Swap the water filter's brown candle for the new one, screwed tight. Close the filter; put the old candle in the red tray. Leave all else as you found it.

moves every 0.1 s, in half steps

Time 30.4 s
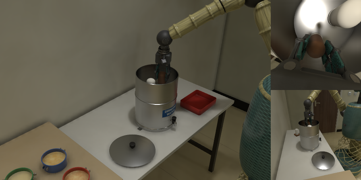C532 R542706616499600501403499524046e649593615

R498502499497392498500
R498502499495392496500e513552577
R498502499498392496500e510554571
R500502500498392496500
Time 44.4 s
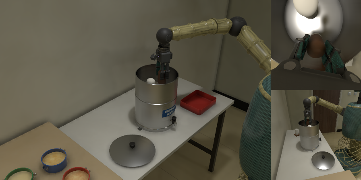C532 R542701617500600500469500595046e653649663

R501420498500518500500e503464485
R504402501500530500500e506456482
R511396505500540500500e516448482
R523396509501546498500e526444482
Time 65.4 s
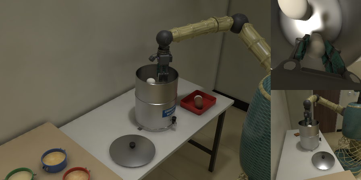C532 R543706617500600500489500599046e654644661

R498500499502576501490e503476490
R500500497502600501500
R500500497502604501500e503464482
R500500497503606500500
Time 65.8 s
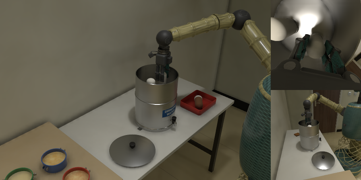C532 R543706617500600499562501579046e654637659

R500500497503606500500e501462478
R500500497503606500500
R500500497503606500500e499458474
R500500497503606500500
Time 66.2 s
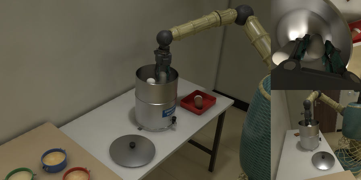C532 R543706617499600499599501510046e655629654

R500500497503606500500e497458470
R500500497503606500500
R500500497501604498500e496456465
R500500497501606498500
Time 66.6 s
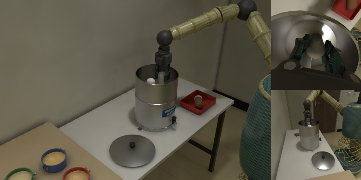C532 R543706617499600500576500435046e655620647

R500500497501608498500e493454458
R498500499501606498500
R498498499501604498500e490454453
R498498499503606500500
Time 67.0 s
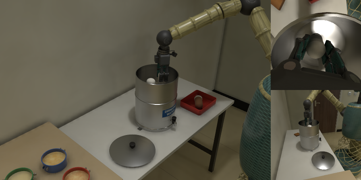C532 R543706617500600499515499401046e654609638

R498498499503606500500e487452443
R498498499503606500500
R498498499503604500500e484454434
R498498499503606500500
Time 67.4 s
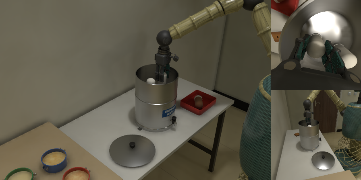C532 R543707616500600499439499421046e652600626

R498498499503606500500e479456423
R498498499504606498500
R498498499504606498500e473462416
R498498499504604498500
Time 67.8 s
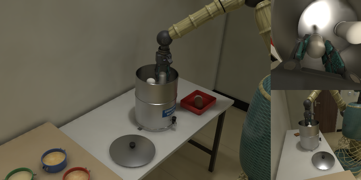C532 R542707616499600499400499499046e647591609

R500498500502604497500
R498498499502606497500e466476408
R500496497502606497500
R500496497502606497500e463486408
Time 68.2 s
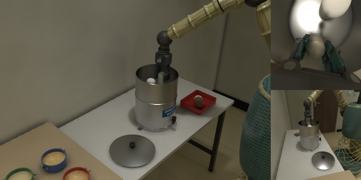C532 R542707616499600499424500565046e641585590

R500496497502604497500
R500496497501606498500
R500496497501604498500e462504410
R500496497501574498500
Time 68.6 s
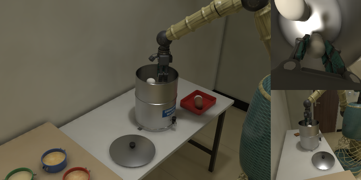C532 R542707616500600500501500600046e633585571

R500496497501530498500
hold
hold
R500496497501498498516
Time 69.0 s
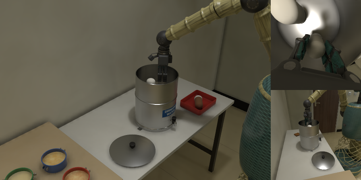C532 R542707616500600500508500600046e631585567

hold
hold
hold
R502502501500486500500
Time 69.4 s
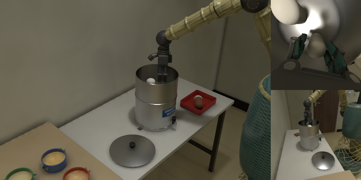C532 R542707616500600500506500600062e631585567

R502500501500446500500
R502500501498410499500e534494579
R502500501498394499500
R500500500498394499500e539506593
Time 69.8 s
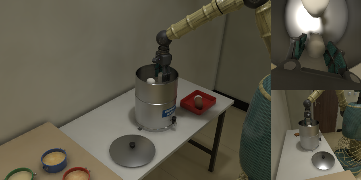C532 R542707616500600500443500582062e637584581

R500500497498394499500
R500500500497394500500
R500502500497396500500e531520590
R500500500500396500500
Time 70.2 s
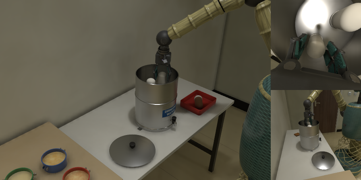C532 R542707616500600500401500515062e644588600

R500500500500396500500e526530583
R498500499498394499500
R500502500498394499500
R500502500498394499500e521544577
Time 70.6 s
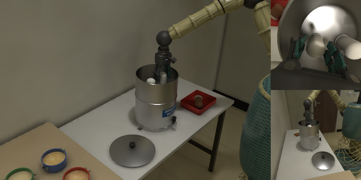C532 R542707616500600500421500439062e649595617

R501500498498396499500
R500500500498394499500e515548571
R498500499498394499500
R498500499498396499500
